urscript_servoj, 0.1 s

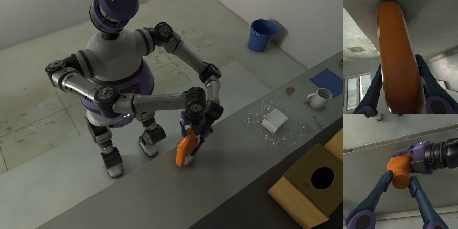R joints 103 -13 -83 39 -85 102 -101, 563 72 253, 0 0 -100, 44 90 0, 37. L joints 52 31 -46 92 -96 67 146, 563 70 115, 18 -74 -64, 97 24 0, 60. Torso joints 218. Camera 969 -340 1168, -46 35 -81, 56 83 4
servoj([1.7952, -0.2303, -1.4531, 0.6733, -1.4854, 1.7812, -1.7630]) # right
rq_move(160) # right
servoj([0.9123, 0.5453, -0.8091, 1.6028, -1.6675, 1.1743, 2.5439]) # left
rq_move(101) # left
set_torso([0.218])

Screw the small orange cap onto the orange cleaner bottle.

servoj([1.7952, -0.2290, -1.4629, 0.6762, -1.4775, 1.7759, -1.2821]) # right
rq_move(183) # right
servoj([0.9133, 0.5470, -0.8086, 1.6060, -1.6665, 1.1759, 2.5468]) # left
rq_move(126) # left
